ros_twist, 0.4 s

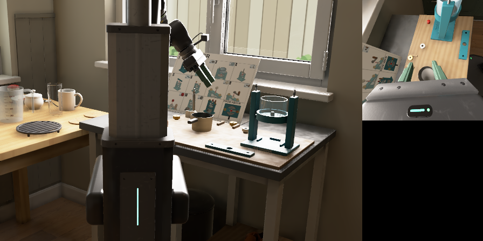R 483 -264 206, -13 -60 -79, -92 37 -12, 49. Base. Camera -1136 -4 505, 96 -9 -27, -9 -100 3

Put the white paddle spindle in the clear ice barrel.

twist: {linear: {x: 0.191, y: 0.111, z: -0.057}, angular: {x: -0.39, y: 0.21, z: 0.68}}
gripper: {position: 0.044}
cmd_vel: {linear: {x: 0.000, y: 0.000}, angular: {z: 0.000}}
